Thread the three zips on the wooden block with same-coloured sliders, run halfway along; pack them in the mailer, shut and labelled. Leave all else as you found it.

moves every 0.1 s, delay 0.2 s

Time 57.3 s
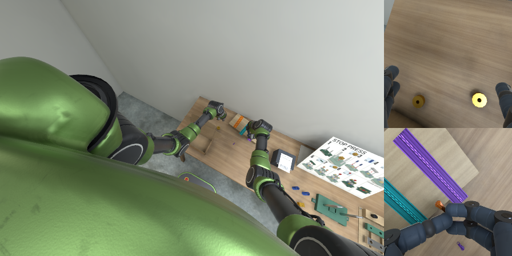C564 R607728347513598489518487403000t500497628i512506632m488504630e569643261 L545719382487592538594524474126t500575645i512426647m488426646e480646302

L553508490516498498500
L540509492516499498500
L528509494515500497500
L514507496
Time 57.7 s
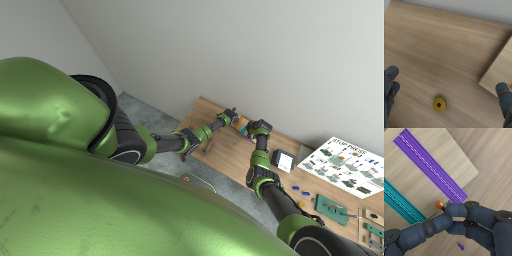C564 R607728347513598489518487403000t500497628i512506632m488504630e569643261 L565722378485584552594528482126t500575645i512426647m488426646e492641302

L506503497505500498500
hold
L499499499
hold
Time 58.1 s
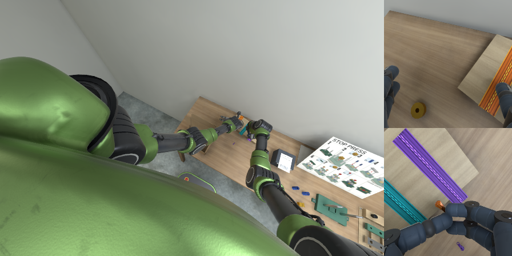C564 R607728347513598489518487403000t500497628i512506632m488504630e569643261 L573724377487577563595528486126t500575645i512426647m488426646e498638302

hold
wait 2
L497499500
R498499500
hold
